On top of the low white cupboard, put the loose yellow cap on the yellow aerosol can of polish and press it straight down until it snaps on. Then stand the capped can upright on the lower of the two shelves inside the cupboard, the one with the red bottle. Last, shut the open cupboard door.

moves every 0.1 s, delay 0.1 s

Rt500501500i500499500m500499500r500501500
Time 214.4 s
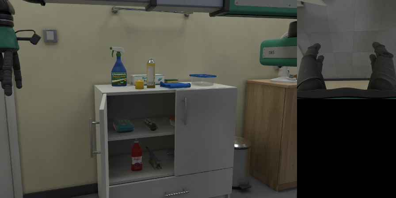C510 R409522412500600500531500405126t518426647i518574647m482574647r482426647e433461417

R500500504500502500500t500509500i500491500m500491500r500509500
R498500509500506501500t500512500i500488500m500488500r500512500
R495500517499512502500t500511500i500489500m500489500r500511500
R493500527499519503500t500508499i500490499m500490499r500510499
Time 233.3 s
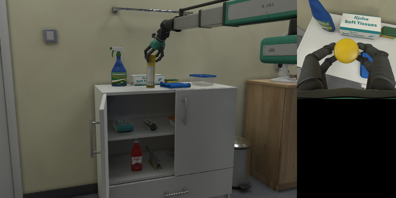C510 R505505661465576555585500553050t520468646i518533646m482532645r482467646e540459606

Rt499484501i500516501m500516501r500485501
Ri500513501
Rr500492500
hold
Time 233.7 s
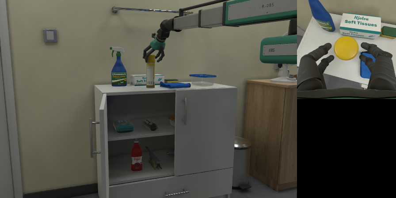C510 R505505661465576555585500553079t519452647i518547647m482547646r482453647e540459606

hold
Rr500499500
hold
hold
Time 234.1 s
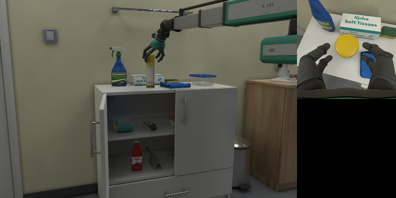C510 R505505661465576555585500553081t519451647i518548647m482548646r482451646e540459606

R499498500501500501500
R499495501503500502500
R498489503507500504500
R498483504510500506500
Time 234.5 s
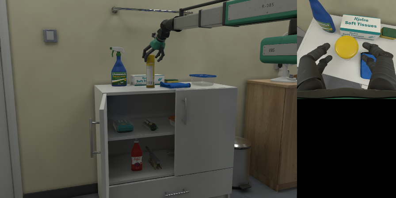C510 R505504662464573558585500553081t519451647i518548647m482548646r482451646e541459605

R497478503512500508500
R498475502513500509500
R499473501514500509500
R500470500515500509500
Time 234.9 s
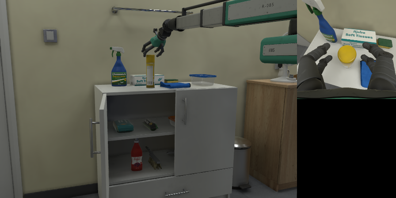C510 R504494664456556570585500553081t519451647i518548647m482548646r482451646e545459599

R501469498515500509500
R502468497515500509500
R503471496513500508500
R503475495511500507500
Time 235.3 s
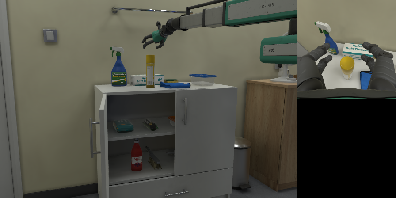C510 R504479663450534580585500553081t519451647i518548647m482548646r482451646e549459592

R502479496509500506500
R502486497506500504500
hold
hold
